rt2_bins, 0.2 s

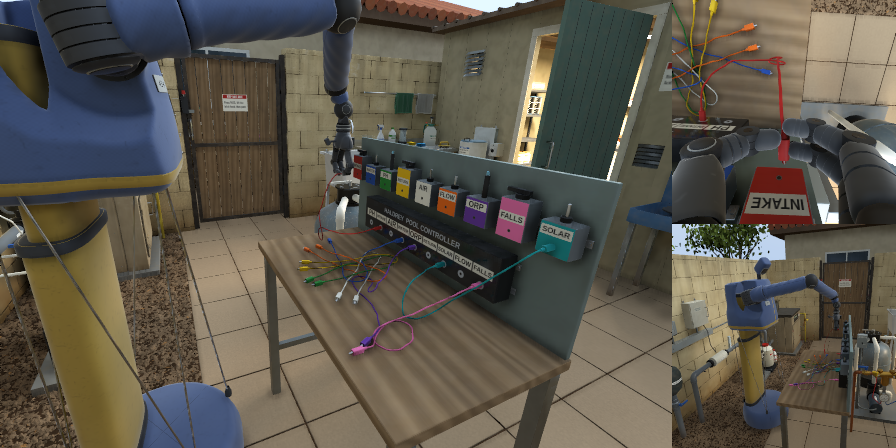R 776 260 272, 2 0 -100, -11 99 0, 4, tips 0 -15 157, 15 7 160, -15 15 161. Base. Camera 278 -1074 550, 31 89 -33, 94 -33 2

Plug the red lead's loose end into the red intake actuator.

0 128 128 128 128 128 128 254 128 124 132 128 131 131 128 130 130 128 128 128
